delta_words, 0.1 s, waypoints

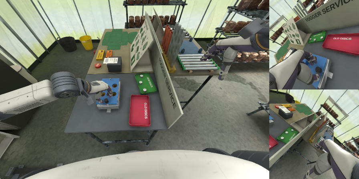R 307 245 306, 0 100 0, -10 0 99, 96, tips 15 -12 123, 21 106 124, 4 106 125, -13 107 122, -28 104 102. L -160 443 287, 0 100 0, -60 0 -80, 35, tips 15 -22 124, 24 -72 125, 6 -72 125, -10 -40 66, -21 -39 60. Base. Head -6 52. Camera 556, 0 79 61, 100 0 0

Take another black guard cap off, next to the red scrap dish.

R right 0 L left 1 up 1 away 1t500500500i500499500m500500500r500500500l500499500 B500500500 E502500
